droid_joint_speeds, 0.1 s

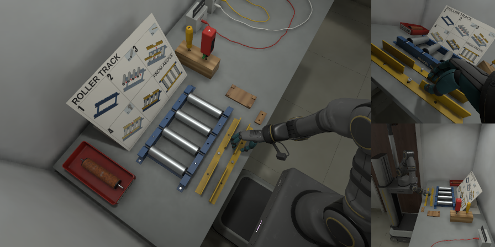R joints 32 31 -16 139 -85 -54 45, 339 -91 50, 5 38 -92, 99 13 10, 18, tips 13 26 104, 20 56 105, 6 56 105. Torso joints 556. Base. Camera 404 176 813, 19 -30 -94, -84 -54 0

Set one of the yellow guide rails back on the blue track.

[0.00, 0.16, 0.06, -0.02, 0.18, -0.01, -0.17, 0.75, 0.001, -0.011, 0.003, 0.000, 0.000, 0.000, 0.000, 0.000, 0.000, 0.000, 0.000, 0.000, 0.00]
